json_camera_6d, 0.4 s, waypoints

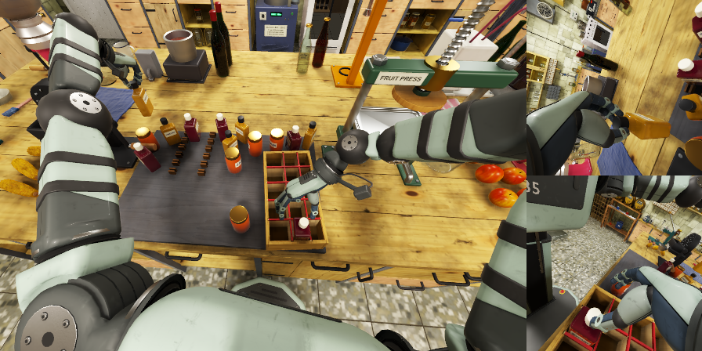R 83 95 473, -3 85 53, -100 -3 0, 63, tips 13 2 105, 20 77 105, 6 77 105, -8 34 56. L -433 -307 645, -25 47 85, -33 78 -53, 17, tips 13 -24 104, 21 -54 105, 5 -54 105, -8 -36 47. Base. Head 13 56. Camera 621, 0 -56 -83
{"right": {"position": [0.083, 0.095, 0.473], "rotation": [-0.015, 0.527, -0.850, -0.999, -0.032, -0.002], "gripper": 0.063, "thumb": [0.013, 0.002, 0.105], "index": [0.020, 0.077, 0.105], "middle": [0.006, 0.077, 0.105], "ring": [-0.008, 0.034, 0.056]}, "left": {"position": [-0.433, -0.307, 0.645], "rotation": [0.911, 0.410, 0.039, -0.329, 0.781, -0.530], "gripper": 0.017, "thumb": [0.013, -0.024, 0.104], "index": [0.021, -0.054, 0.105], "middle": [0.005, -0.054, 0.105], "ring": [-0.008, -0.036, 0.047]}, "base": [0.000, 0.000, 0.000], "head": [0.222, 0.971]}

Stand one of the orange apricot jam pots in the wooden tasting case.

{"right": {"position": [-0.033, 0.088, 0.501], "rotation": [-0.241, 0.750, -0.616, -0.938, -0.344, -0.052], "gripper": 0.063, "thumb": [0.013, 0.001, 0.105], "index": [0.020, 0.078, 0.105], "middle": [0.006, 0.077, 0.105], "ring": [-0.008, 0.034, 0.056]}, "left": {"position": [-0.305, -0.286, 0.600], "rotation": [0.909, 0.416, 0.031, -0.339, 0.779, -0.528], "gripper": 0.002, "thumb": [0.014, -0.038, 0.100], "index": [0.019, -0.046, 0.103], "middle": [0.005, -0.047, 0.103], "ring": [-0.008, -0.036, 0.047]}, "base": [0.000, 0.000, 0.000], "head": [0.221, 0.971]}
